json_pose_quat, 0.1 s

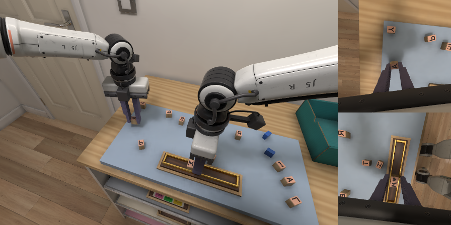R 393 -10 79, 1 0 -100, -100 10 -1, 38. L 518 236 69, 0 -1 -100, 14 -99 1, 23. Base. Camera 149 19 511, 69 16 -71, 23 -97 0
{"right": {"position": [0.393, -0.010, 0.079], "rotation": [0.002, -0.671, 0.741, -0.001], "gripper": 0.038}, "left": {"position": [0.518, 0.236, 0.069], "rotation": [0.003, 0.997, 0.072, 0.002], "gripper": 0.023}, "base": [0.000, 0.000, 0.000]}

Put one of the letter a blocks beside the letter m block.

{"right": {"position": [0.399, -0.029, 0.091], "rotation": [0.002, -0.691, 0.723, -0.001]}, "left": {"position": [0.508, 0.221, 0.093], "rotation": [-0.001, 1.000, 0.002, -0.003], "gripper": 0.014}}
